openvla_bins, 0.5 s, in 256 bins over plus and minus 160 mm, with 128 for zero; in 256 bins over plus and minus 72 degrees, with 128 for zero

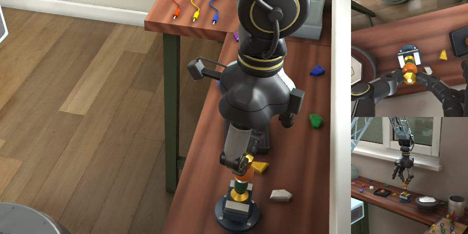R 111 60 720, 0 73 68, 50 -59 64, 19, tips 0 -22 176, 30 101 174, 0 20 177, -30 108 170. Camera 688, 0 -74 -68

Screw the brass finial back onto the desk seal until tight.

128 128 128 128 144 143 35 128 119 131 128 132 126 128 141 133 128 131 126
